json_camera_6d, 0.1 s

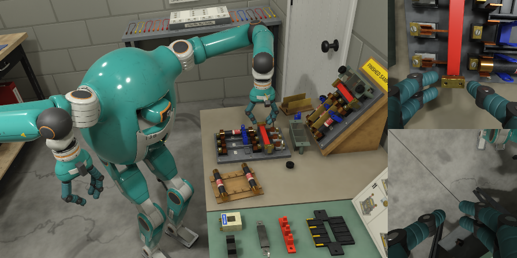R -278 176 830, 11 80 59, 63 -51 59, 17, tips 0 -17 145, 12 16 146, -12 16 147. L 257 -35 1201, 11 80 59, -99 10 5, 36, tips 0 27 145, 12 -26 147, -12 -26 147. Base. Camera 772, -11 -80 -59
{"right": {"position": [-0.278, 0.176, 0.830], "rotation": [-0.773, -0.306, 0.556, 0.626, -0.514, 0.587], "gripper": 0.017, "thumb": [0.000, -0.017, 0.145], "index": [0.012, 0.016, 0.146], "middle": [-0.012, 0.016, 0.147]}, "left": {"position": [0.257, -0.035, 1.201], "rotation": [0.019, 0.590, -0.807, -0.994, 0.097, 0.048], "gripper": 0.036, "thumb": [0.000, 0.027, 0.145], "index": [0.012, -0.026, 0.147], "middle": [-0.012, -0.026, 0.147]}, "base": [0.000, 0.000, 0.000]}

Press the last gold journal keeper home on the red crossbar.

{"right": {"position": [-0.278, 0.176, 0.831], "rotation": [-0.773, -0.307, 0.556, 0.626, -0.514, 0.587], "gripper": 0.016, "thumb": [0.000, -0.017, 0.145], "index": [0.012, 0.016, 0.146], "middle": [-0.012, 0.016, 0.147]}, "left": {"position": [0.258, -0.027, 1.206], "rotation": [0.018, 0.590, -0.807, -0.994, 0.096, 0.048], "gripper": 0.036, "thumb": [0.000, 0.027, 0.145], "index": [0.012, -0.026, 0.147], "middle": [-0.012, -0.026, 0.147]}, "base": [0.000, 0.000, 0.000]}
